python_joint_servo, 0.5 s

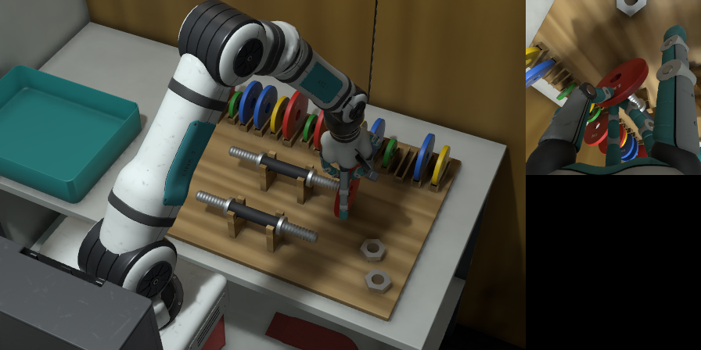R joints 17 34 108 7 27 -112, 605 -146 137, 21 0 -98, 1 100 0, 7, tips 0 -12 145, 100 -32 140, 7 9 146, -6 9 146, -89 -29 145. Torso joints 737. Base. Camera -482 -537 1354, 60 33 -73, 45 -89 -3
arm.servo_j([0.288, 0.590, 1.876, 0.129, 0.476, -1.963])
arm.gripper.move(0.007)
arm.move_thumb(0.000, -0.012, 0.145)
arm.move_index(0.100, -0.032, 0.140)
arm.move_middle(0.007, 0.009, 0.146)
arm.move_ring(-0.006, 0.009, 0.146)
arm.move_little(-0.089, -0.029, 0.145)
torso.move(0.737)
base.move(0.000, 0.000, 0.000)

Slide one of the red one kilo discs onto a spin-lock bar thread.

arm.servo_j([0.211, 0.565, 1.911, 0.099, 0.460, -1.860])
arm.gripper.move(0.011)
arm.move_thumb(0.000, 0.014, 0.125)
arm.move_index(0.100, -0.033, 0.140)
arm.move_middle(-0.006, -0.012, 0.129)
arm.move_ring(0.005, -0.012, 0.129)
arm.move_little(-0.090, -0.029, 0.145)
